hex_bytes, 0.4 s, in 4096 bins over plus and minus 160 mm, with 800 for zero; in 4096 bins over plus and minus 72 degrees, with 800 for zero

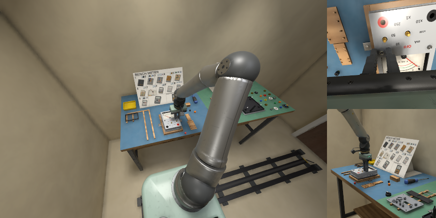R 101 653 497, 1 100 0, -98 1 -21, 17. Base. Head -14 48. Camera 728, 0 75 66, 100 0 0

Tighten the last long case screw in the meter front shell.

7FD7FD8097F67FD7F2FFF800800800800800
